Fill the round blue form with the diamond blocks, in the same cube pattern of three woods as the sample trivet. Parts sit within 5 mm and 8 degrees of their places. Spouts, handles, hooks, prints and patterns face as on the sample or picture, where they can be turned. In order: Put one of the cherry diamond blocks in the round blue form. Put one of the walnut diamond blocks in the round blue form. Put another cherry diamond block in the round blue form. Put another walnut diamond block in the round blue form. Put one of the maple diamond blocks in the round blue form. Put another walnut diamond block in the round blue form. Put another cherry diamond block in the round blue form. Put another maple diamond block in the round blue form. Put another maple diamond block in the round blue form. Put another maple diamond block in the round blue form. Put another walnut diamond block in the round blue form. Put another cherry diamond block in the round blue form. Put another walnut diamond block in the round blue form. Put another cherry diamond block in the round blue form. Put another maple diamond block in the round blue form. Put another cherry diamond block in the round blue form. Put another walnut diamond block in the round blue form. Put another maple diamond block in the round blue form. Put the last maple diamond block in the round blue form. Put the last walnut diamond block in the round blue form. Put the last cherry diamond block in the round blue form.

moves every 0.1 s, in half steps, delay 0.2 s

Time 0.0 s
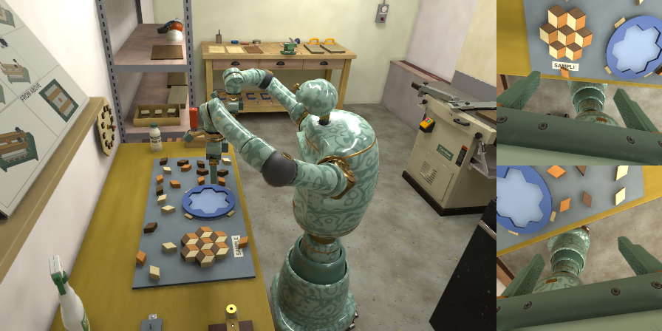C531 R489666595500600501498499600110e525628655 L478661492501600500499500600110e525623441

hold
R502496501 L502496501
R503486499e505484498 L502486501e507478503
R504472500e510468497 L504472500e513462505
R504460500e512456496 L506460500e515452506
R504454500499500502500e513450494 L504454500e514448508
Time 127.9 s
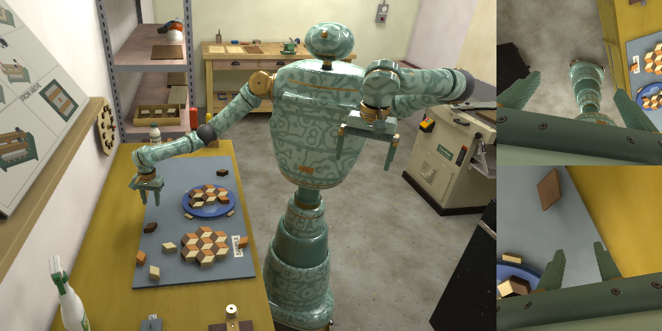C531 R409720524500600502401500514043e463665573 L579615438500600501408500539110e642572472

hold
hold
B502501500
R500500500 B504502500
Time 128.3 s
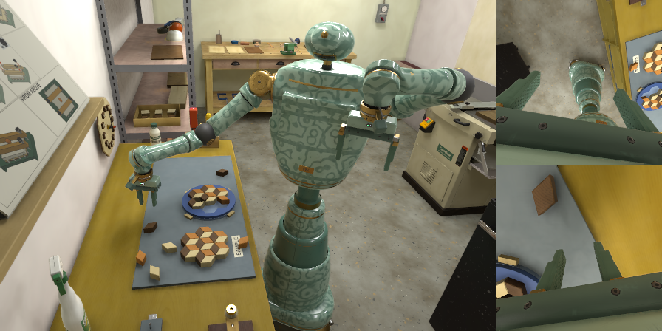C531 R407720524499600502401499512043e461662571 L579615438500600501408500539110e641572472

B507504500
B511506501
B514508501
B516509501
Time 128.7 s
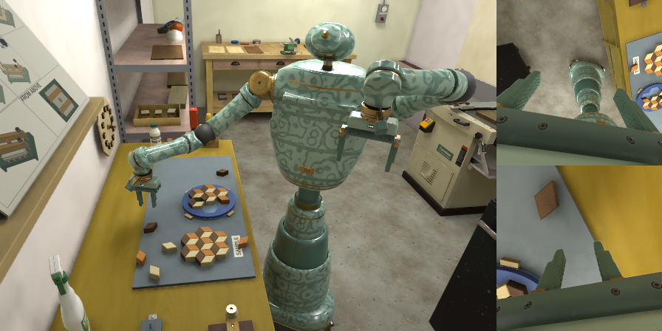C531 R407720521499600502401499512043e461662569 L579615436500600501408500539110e642572470

B519510500
B521512501
B523513501
B525514501
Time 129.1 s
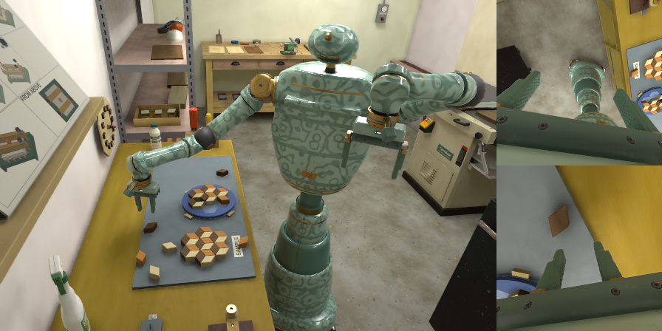C531 R408720512499600502401499512043e462662561 L581615427500600501408500539110e643572462

B526514501
B527515501
B528515501
B528516501
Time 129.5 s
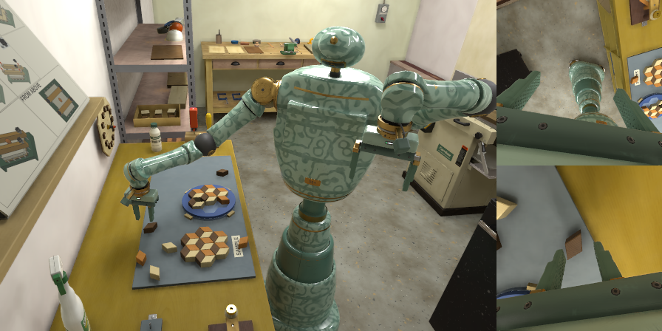C531 R410720499499600502401499512043e464662548 L583616415500600501408500539110e644572450

B528516501
B528515501
B527514501
B525514501
